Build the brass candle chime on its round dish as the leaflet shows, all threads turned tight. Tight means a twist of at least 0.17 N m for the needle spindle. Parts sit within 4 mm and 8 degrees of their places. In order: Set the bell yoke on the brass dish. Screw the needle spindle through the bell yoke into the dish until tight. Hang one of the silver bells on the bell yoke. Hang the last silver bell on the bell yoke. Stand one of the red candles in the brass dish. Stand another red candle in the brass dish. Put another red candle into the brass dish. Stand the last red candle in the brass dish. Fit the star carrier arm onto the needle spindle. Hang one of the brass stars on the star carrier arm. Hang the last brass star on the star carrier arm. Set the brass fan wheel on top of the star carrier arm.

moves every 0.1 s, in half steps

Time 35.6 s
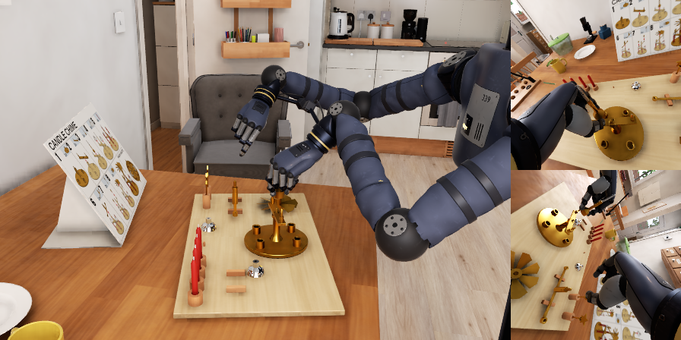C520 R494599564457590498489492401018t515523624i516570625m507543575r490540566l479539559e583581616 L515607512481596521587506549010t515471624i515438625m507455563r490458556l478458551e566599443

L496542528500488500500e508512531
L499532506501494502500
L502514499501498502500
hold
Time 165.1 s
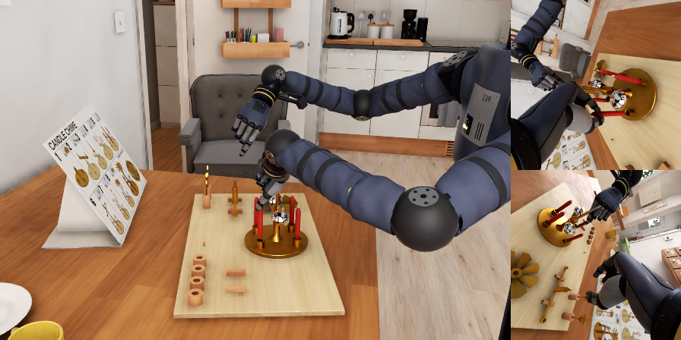C520 R494599564457590498490493401018t515523624i515570626m506543574r490540566l479539560e583580616 L505612504456588520466504406001t515465624i516443626m507455563r490457555l478458551e562575410

L501512502
L500510500
L500510500
L502510499
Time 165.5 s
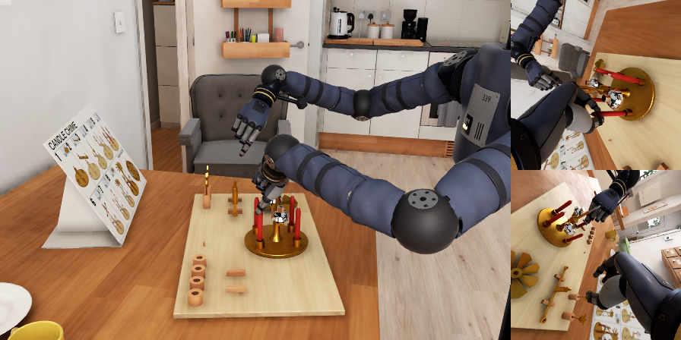C520 R494599564457590498490493401018t515523624i515570626m506543574r490540566l479539560e583580616 L505615504456588520466504406001t515465624i516443626m507455563r490457555l478458551e562577410

L502510499
L500508500
L500508500
L500506500
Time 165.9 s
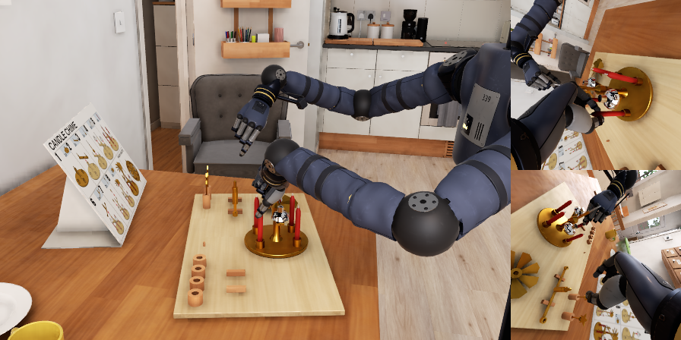C520 R494599564457590498490493401018t515523624i515570626m506543574r490540566l479539560e583580616 L505617504456588520466504406001t515465624i516443626m507455563r490457555l478458551e563578410

L500508500
L500510500
L500508500
L500506500
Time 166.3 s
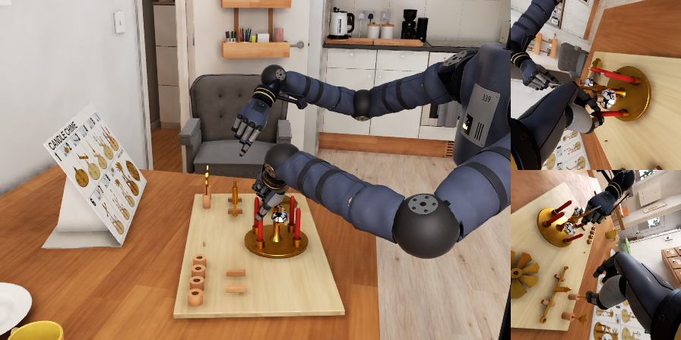C520 R494599564457590498490493401018t515523624i515570626m506543574r490540566l479539560e583580616 L505618504456588520466504406001t515465624i516443626m507455563r490457555l478458551e563578411

L500506500
hold
L502504499
hold
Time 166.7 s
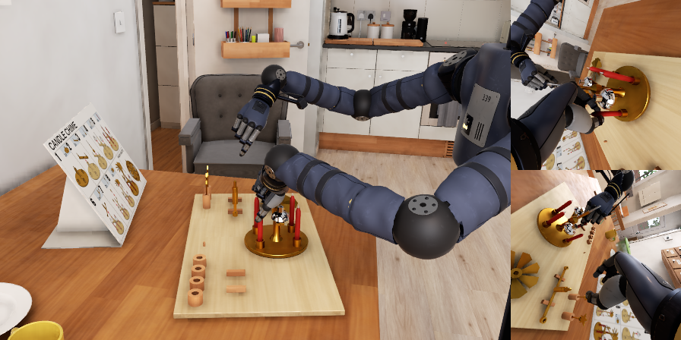C520 R494599564457590498490493401018t515523624i515570626m506543574r490540566l479539560e583580616 L505619504456588520466504406001t515465624i516443626m507455563r490457555l478458551e563579411

L500500500
hold
hold
hold
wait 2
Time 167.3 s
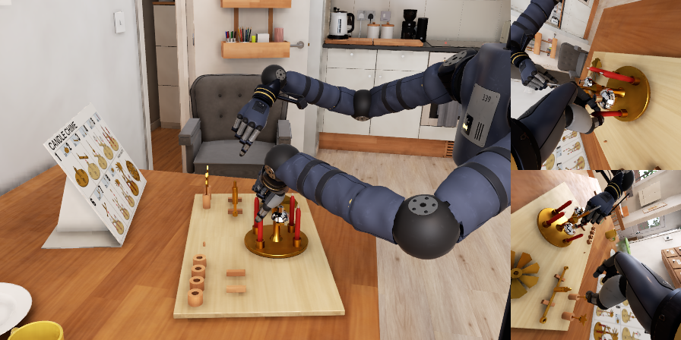C520 R494599564457590498490493401018t515523624i515570626m506543574r490540566l479539560e583580616 L505619504456588520466504406001t515465624i516443626m507455563r490457555l478458551e563579411

R494496499500512500500t500502500i500498500 Lt502490497i502509497
R487494500500526500500t500503500i500495499 Lt501496499i501504499
R486500498501534502500t500502500i500499500 Lt500501500i500499500
R486510498501536502500 Lt500502500i499498500
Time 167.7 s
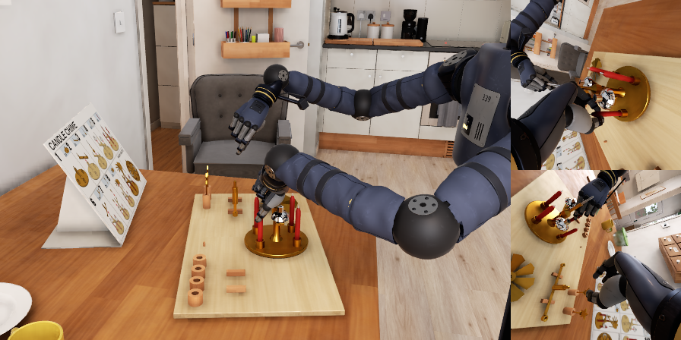C520 R492599564457590505474493404015t515526624i516567625m506543574r490540566l479539560e584580617 L505619504456588520466504406002t515466625i516442626m507455563r490457555l478458551e563579411

R487514500501536502500 Lt500503500i499497500
R490516500501536502500 L500498500t500504500i499496500
R493516498501538502500 L500482500t500506500i499493500m500501504r500502504l500501503
R495516496501538502500 L500462500t500503500
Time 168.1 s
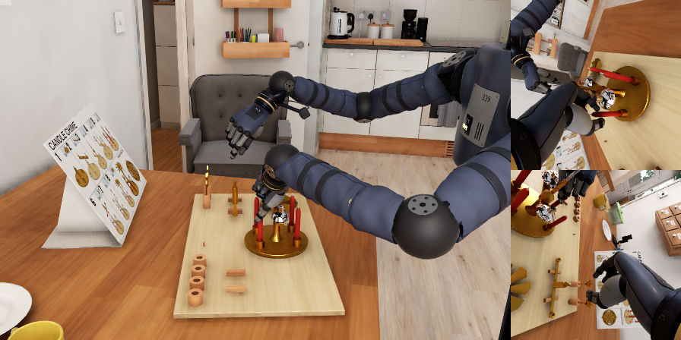C520 R489602565460590518449494414015t515526624i516569626m506543574r490540566l479539560e584582616 L505618504456588520466504406009t515471625i515437626m507456564r490457556l478458551e563578411

R495514496501536502500 L500450500500498500500m500502505r500502507l501502506
R495516496501536502500 L500444497500494500500m499500506r500500504l501501503
R496516498501538502500 L494438479502488499500r500500504l501502503
R496516498501538502500 L485436456500482497500t500503500i500498500m500499504l501501503
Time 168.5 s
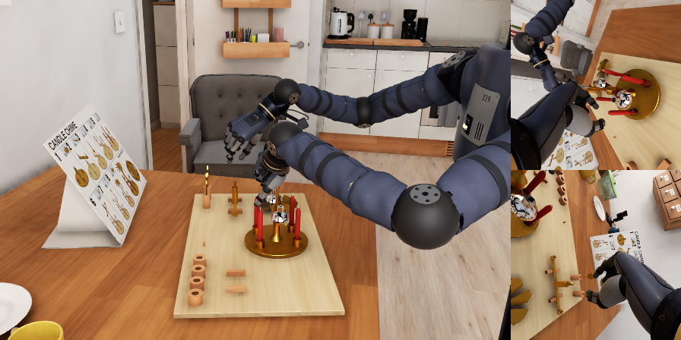C520 R488606565465589529427494432015t515526624i516569626m506543574r490540566l479539560e583585613 L504606503456588518470504405012t515472625i515434626m506457571r490459563l479461556e562573408

R495516496501536502500 L478450434502476496500t500505500i500496500m500500502r500500502
R496516495501536502500 L472468419502474496500m500500502r500500502
R498518497501538502500 L469484411502474496500m500500502l500500501e525482454
R498518497501538502500 L470494410501474494500r500501501e526482455
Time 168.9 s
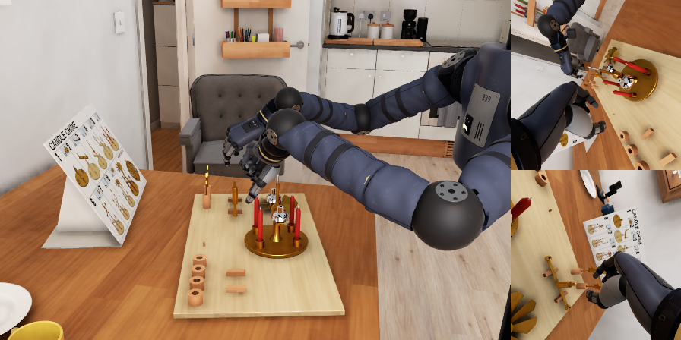C520 R488609564474589538411493454015t515526624i516569626m506543574r490540566l479539560e581589607 L499598486456589511488506401018t515477625i515430626m506457574r490459566l479461559e566569399

R497520500502536499500 L470500413499476496500
R497520500502536499500 L472504419500480497500
R497524500501530502500 L478506434500484497500
R499528498501520502500 L484506452502488499500
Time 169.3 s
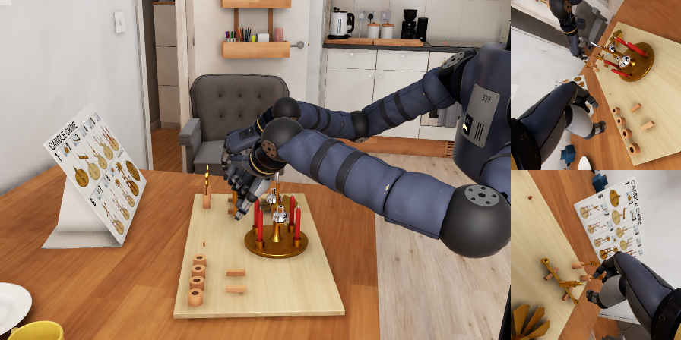C520 R488614564484589543403493479015t515526624i516569626m506543574r490540566l479539560e577593600 L493599468457590504504507400019t515477625i515430626m507457574r490460566l479461560e571567392

R500518500503510500500 L491504474500494500500
hold
R500500500500500500500
hold
